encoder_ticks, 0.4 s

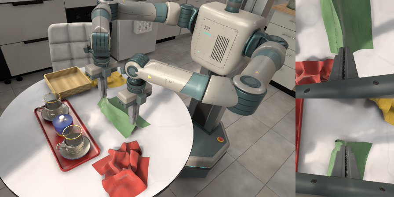R joints 94 34 -95 91 -87 87 -34, 661 -193 799, 0 0 -100, -100 0 0, 2. L joints 91 14 -90 82 90 -90 -22, 658 16 799, 0 0 -100, -100 0 0, 2. Torso joints 537. Camera 1058 428 1409, -58 -50 -64, -72 69 11
3117,2439,968,3081,1058,3038,1662,2,3082,2212,1023,2979,3077,1023,1793,2,537

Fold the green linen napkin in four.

3167,2434,991,3066,1103,3094,1654,2,3135,2208,1044,2959,3128,979,1779,4,537
